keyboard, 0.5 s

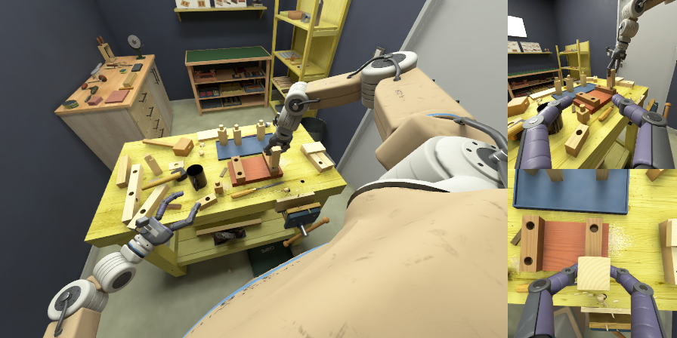R 96 518 563, -9 94 33, 97 0 25, 31, tips 0 -23 145, 0 25 146. L -212 474 288, 53 0 85, 85 0 -53, 60, tips 0 38 146, 0 -38 146. Base. Head -40 48. Camera 1574, 0 74 67, 100 0 0

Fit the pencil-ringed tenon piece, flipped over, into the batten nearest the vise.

R> f18 x14
